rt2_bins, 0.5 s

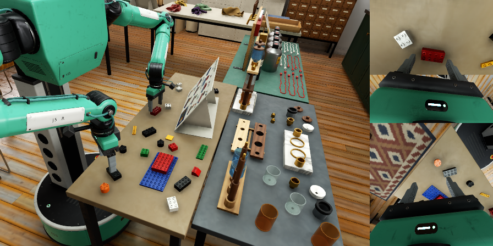R 417 -249 895, 0 -1 -100, -85 53 0, 77. L 297 304 761, -1 -1 -100, -10 -100 1, 82. Base. Camera 824 -684 1475, -27 76 -59, 92 38 8

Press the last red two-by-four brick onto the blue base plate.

0 128 128 128 128 128 128 76 131 125 118 128 126 132 64 128 128 128
